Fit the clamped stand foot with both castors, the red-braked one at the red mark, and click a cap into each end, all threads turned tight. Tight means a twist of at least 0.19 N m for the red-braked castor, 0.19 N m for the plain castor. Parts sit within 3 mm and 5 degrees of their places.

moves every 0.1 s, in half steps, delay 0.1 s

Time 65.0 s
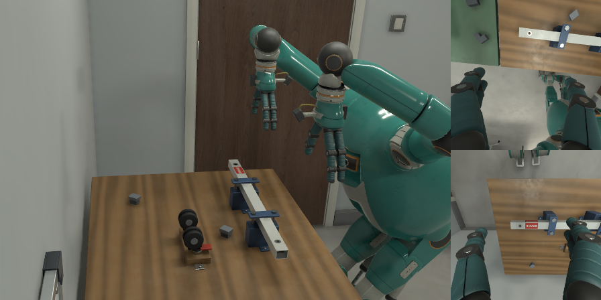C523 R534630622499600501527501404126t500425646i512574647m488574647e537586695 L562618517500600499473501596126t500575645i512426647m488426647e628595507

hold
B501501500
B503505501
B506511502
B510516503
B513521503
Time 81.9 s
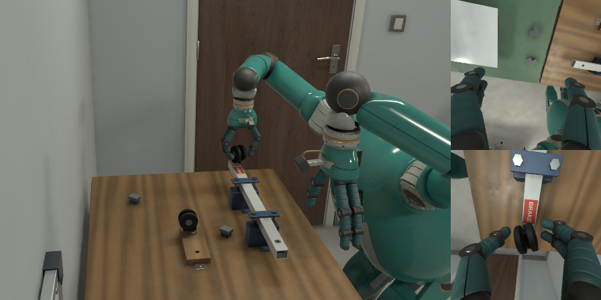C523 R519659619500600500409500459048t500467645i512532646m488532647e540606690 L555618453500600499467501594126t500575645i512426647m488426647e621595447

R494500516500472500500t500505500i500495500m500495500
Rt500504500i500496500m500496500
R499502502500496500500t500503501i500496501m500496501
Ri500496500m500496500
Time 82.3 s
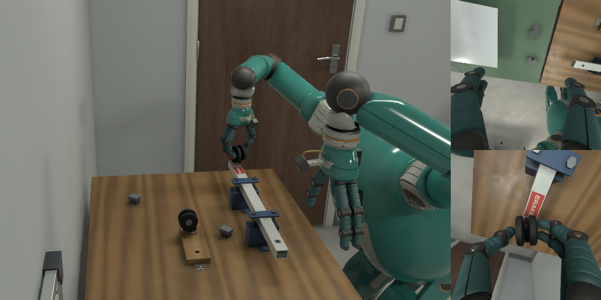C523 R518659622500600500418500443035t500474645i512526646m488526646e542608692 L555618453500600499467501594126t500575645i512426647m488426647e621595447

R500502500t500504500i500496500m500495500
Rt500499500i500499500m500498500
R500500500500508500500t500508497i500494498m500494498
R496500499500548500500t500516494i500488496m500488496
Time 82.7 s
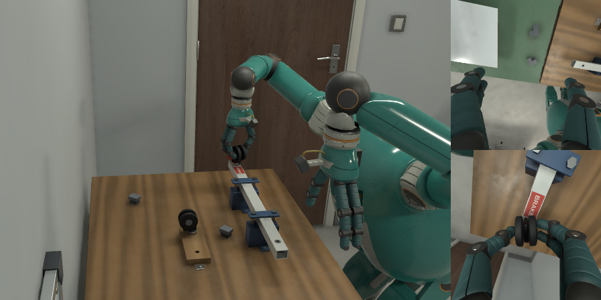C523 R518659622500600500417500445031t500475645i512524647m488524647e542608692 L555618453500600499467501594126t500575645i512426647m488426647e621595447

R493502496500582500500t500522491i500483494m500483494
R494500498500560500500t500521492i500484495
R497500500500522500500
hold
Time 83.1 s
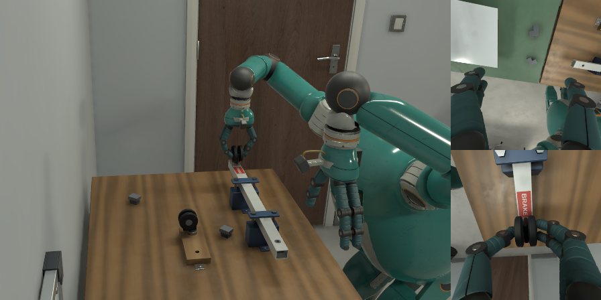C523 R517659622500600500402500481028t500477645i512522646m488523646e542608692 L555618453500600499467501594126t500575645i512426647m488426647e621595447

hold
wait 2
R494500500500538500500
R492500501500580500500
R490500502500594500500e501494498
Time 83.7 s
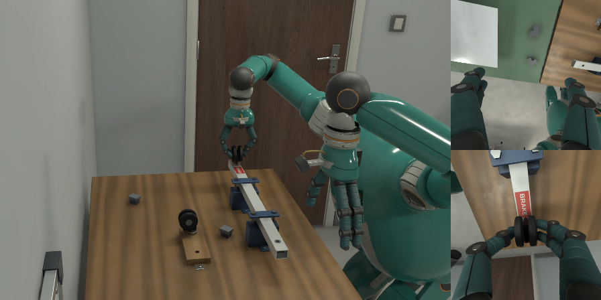C523 R516659622500600500400500502028t500477645i512522646m488522646e541608692 L555618453500600499467501594126t500575645i512426647m488426647e621595447

R490500502500594500500e503492500
R490500505500594500500
R492500506498594499500
R493500508498596499500
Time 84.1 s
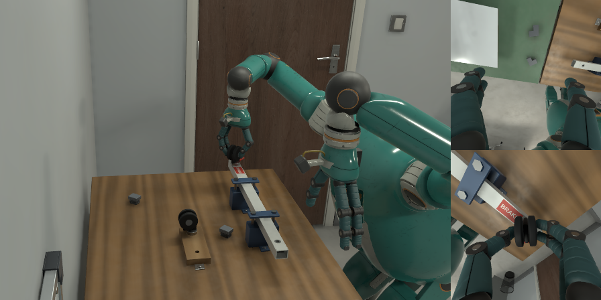C523 R515659622500600500420500560028t500477645i512522646m488522646e542607692 L555618453500600499467501594126t500575645i512426647m488426647e621595447

R495500509500594500500
R495500509501594498500
R496500510501588498500
R496500507500556500500
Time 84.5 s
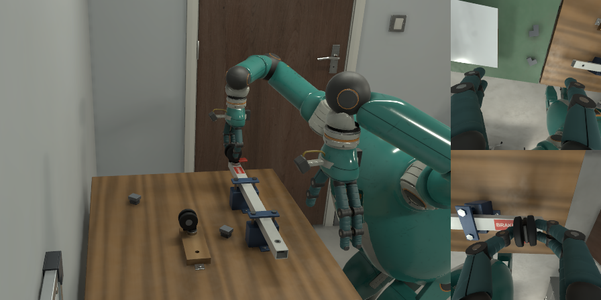C523 R514659624500600500479500598028t500477645i512521646m488522646e542607692 L555618453500600499467501594126t500575645i512426647m488426647e621595447

R496500505500522500500i500489497
hold
hold
R496498502500478500500t500517494i500492497m500487496 L485514524500490500500t500496500i500504500m500504500
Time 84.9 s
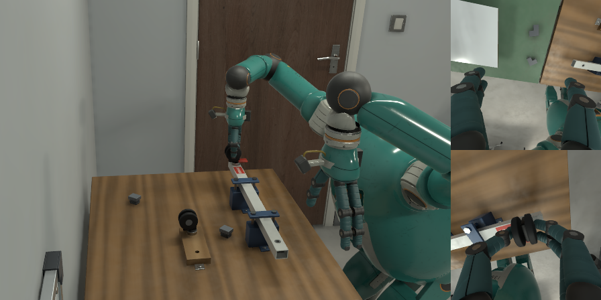C523 R514659624500600500502500600029t500476645i512520646m488523646e543608693 L555618453500600499467500594126t500575645i512426647m488426647e621595447

R494496500500454500500t500506498i500497499m500495499 L467528548500478500500t500488500i500512500m500512500e474504499
R494490500500466500500t500499500i500500499m500501500 L449536567500462500500t500488500i500512500m500512500e458502503
R497480500t500498500i500501500m500504500 L439544579500446500500t500490500i500511500m500511500
R500460500t500497500i500502500m500505500 L436542582500436500500t500493500i500511500m500511500
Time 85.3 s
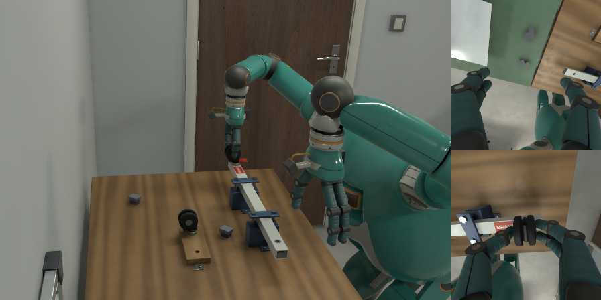C523 R513658624501600500480500598031t500474645i512522646m488523646e542607692 L547625464500600499447501585109t500564646i512437647m488437647e613595448

R500446500t500497500i500503500m500506500 L436536580502430501500t500494500i500511500m500511500
R500440500t500496500i500506500 L436534574502426501500t500494500i500511500m500511500
R501442498500498500500 L436532571501424498500t500494500i500511500m500511500e437478536
R500452500i500505500 L437528570501422498500t500493500i500511500m500511500e436476543
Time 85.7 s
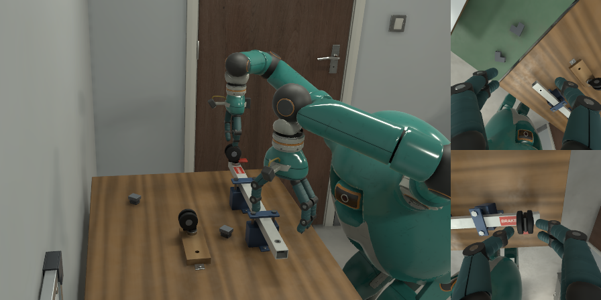C523 R513648624500600500480500598038t500471645i512525646m488528646e542606691 L534632480500600499415500552092t500557646i512448647m488448647e602592453

R500468500i500503501 L438526568500420500500t500492500i500511500m500511500e438480544
R500484500 L440528569500420503500t500492500i500511500m500511500
L440528572500422503500t500491500i500512500m500512500
L443528575500422500500t500491500i500506500m500506500
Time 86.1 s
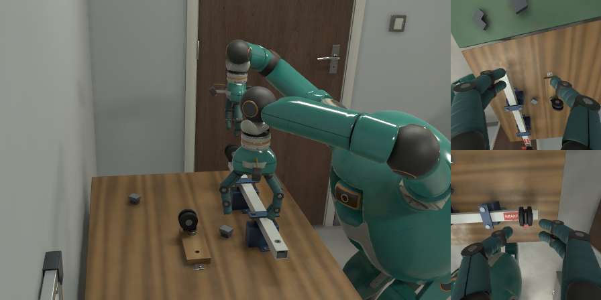C523 R513640624500600500479500598043t500469645i512530647m488529646e541604690 L519640497500600500401500488069t500548646i512462647m488462647e584587465

L444526576500422500500t500491500i500505500m500505500
L447526576500420500500t500490500i500504500m500504500e445490566
L449528577500420500500t500496500i500501500m500501500e446494572
L449526580500422500500t500490498i500510498m500510498e449500575
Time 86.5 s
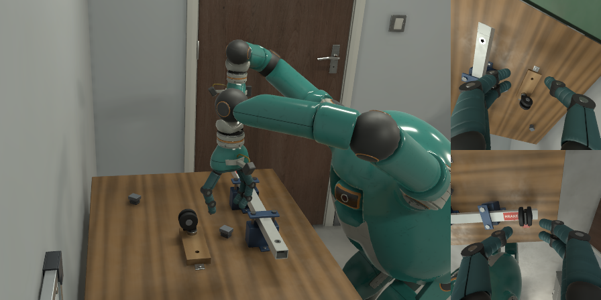C523 R513640624500600500479500598043t500469645i512530647m488529646e541604690 L508645512501600500420500440054t500539646i512468647m488468647e574586476

L449528580500422500500t500496500i500502500m500502500e450508576
L449528580500422500500t500492499i500506499m500506499e452510583
L449532577500424500500t500498500i500497500m500497500
L450534573500428500500t500499500i500498500m500498500
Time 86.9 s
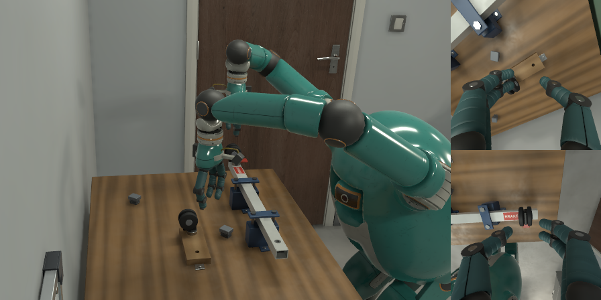C523 R513640624500600500479500598043t500469645i512530647m488529646e541604690 L497651530501600500468500405042t500531645i512473646m488473646e562587494

L452536564500436500500
L461534545500452503500
L471530528500470503500
L484516512500484500500
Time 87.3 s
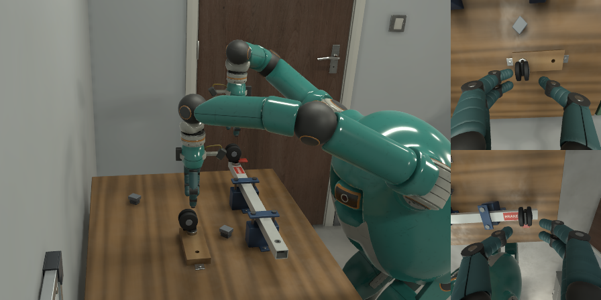C523 R513640624500600500479500598043t500469645i512530647m488529646e541604690 L486660545500600500517500401042t500530645i512471646m488471646e553596512

L495506503500496500500
hold
hold
L503514497500498500500
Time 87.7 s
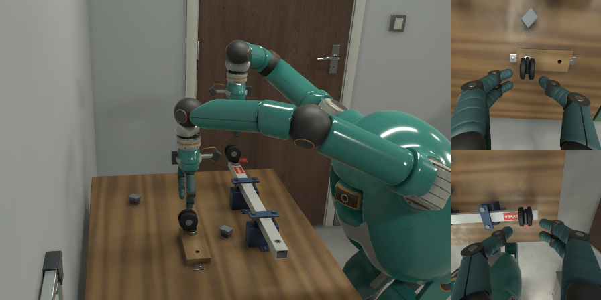C523 R513640624500600500479500598043t500469645i512530647m488529646e541604690 L485661546500600500521500402042t500530645i512471646m488471646e552597513

L504532495
L501552496
L500560497t500496500i500504500m500504500
L500548500t500495500
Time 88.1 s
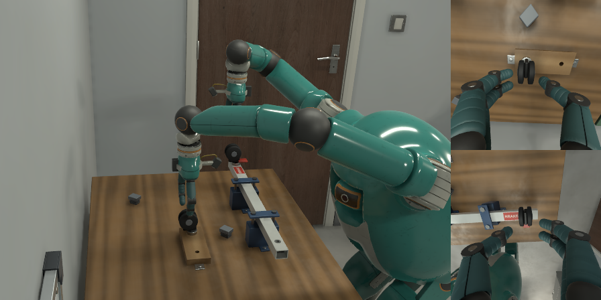C523 R513640624500600500479500598043t500469645i512530647m488529646e541604690 L485668545500600500522500402042t500530645i512471646m488471646e551599512

L502528501i500504500m500504500
L502514501t500495500i500504500m500504500
Lt500495500i500504500m500504500
Lt500495500i500504500m500504500
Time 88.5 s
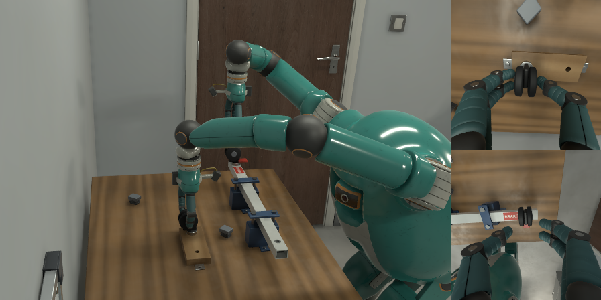C523 R513640624500600500479500598043t500469645i512530647m488529646e541604690 L485675545500600500522500402033t500525645i512475646m488475646e550602511

Lt500497499i500502500m500502500
Lt500489496i500508498m500508498
Lt500481492i500514495m500514495
Lt500479491i500516494m500517494
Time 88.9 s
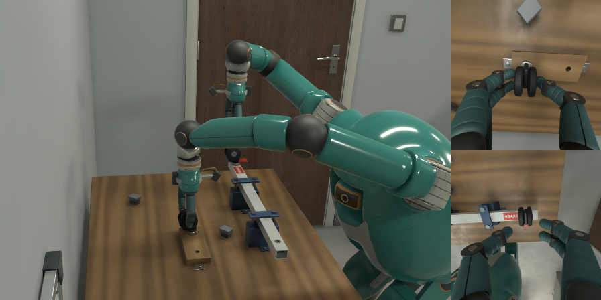C523 R513640624500600500479500598043t500469645i512530647m488529646e541604690 L485675545500600500522500402029t500523645i512476647m488476647e550602511

L500492500t500479492i500517494m500517494
L500484500
L500472500
L505464497
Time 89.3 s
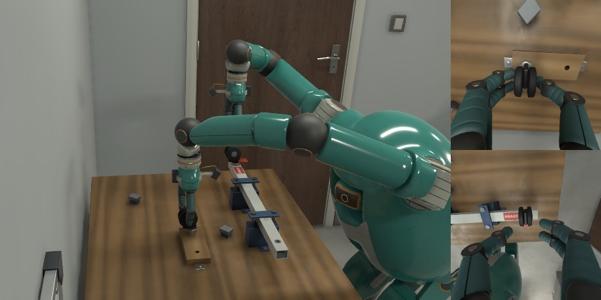C523 R513640624500600500479500598043t500469645i512530647m488529646e541604690 L485673545500600500522500402028t500522645i512477646m488477646e551601511

L535454475
L570448450
L592452431500498500500
L600462425
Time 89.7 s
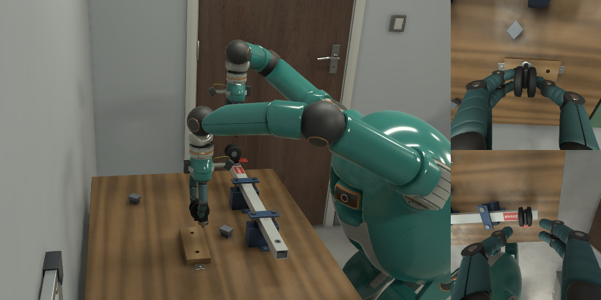C523 R513640624500600500479500598043t500469645i512530647m488529646e541604690 L495663538500600500522500402028t500522645i512477646m488477646e557591503

L601466426e581460398
L601464429e580486392
L599466432e579504397
L591470438e573518407
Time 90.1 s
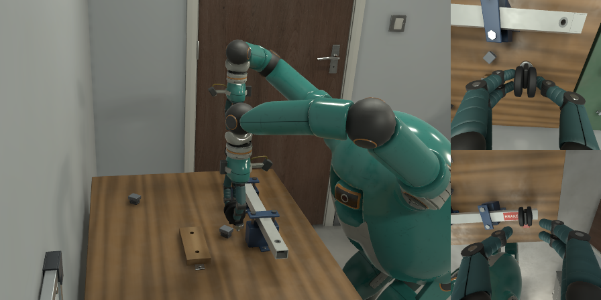C523 R513640624500600500479500598043t500469645i512530647m488529646e541604690 L517655522499600500523500403028t500522645i512477646m488477646e574582480

L570476452e556524429
L547486467
L524494484
L507498495
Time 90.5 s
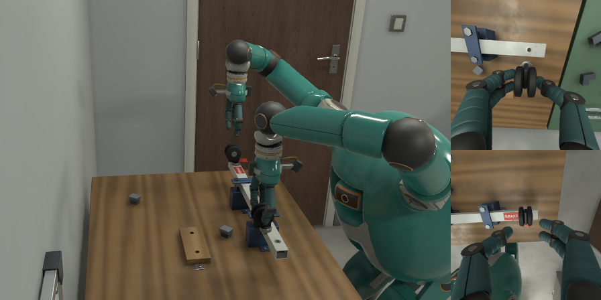C523 R514640624500600500479500598043t500469645i512530647m488529646e541604690 L531651512500600500523500403028t500522645i512477646m488477646e589585464

L500500500
hold
L503500500
L520508501503502500500
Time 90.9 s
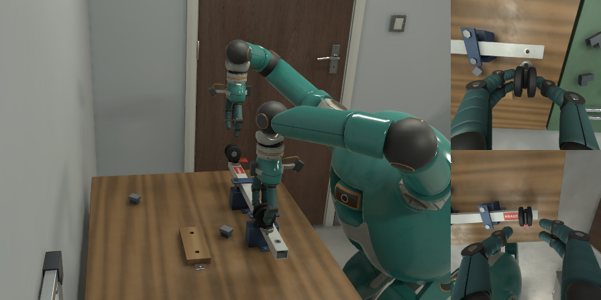C523 R513640624500600500479500598043t500469645i512530647m488529646e541604690 L531651512500600500523500403028t500522645i512477646m488477646e589585464

L537514503506502500500
L534518503504502501500
L519518503
L509512502501500498500
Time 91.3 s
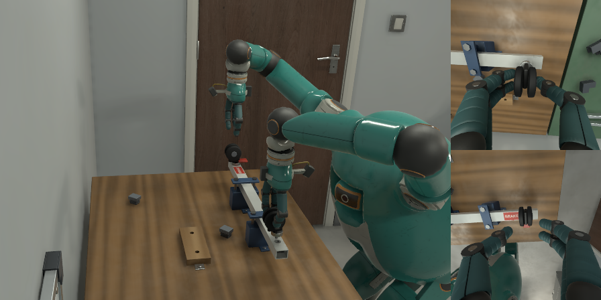C523 R514640624500600500479500598043t500469645i512530647m488529646e541604690 L538654513499600503521503402028t500522645i512477646m488477646e593587460

hold
L500500500
hold
L500500500
L500506500
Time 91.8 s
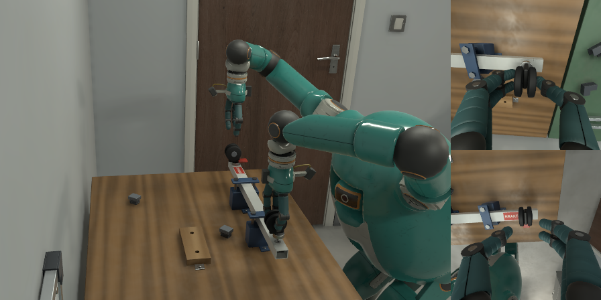C523 R513640624500600500479500598043t500469645i512530647m488529646e541604690 L538655513500600503521503402028t500522645i512477646m488477646e592587460

L498510499500500503500
L498514499
L500518500500502500500
L499512502500508500500
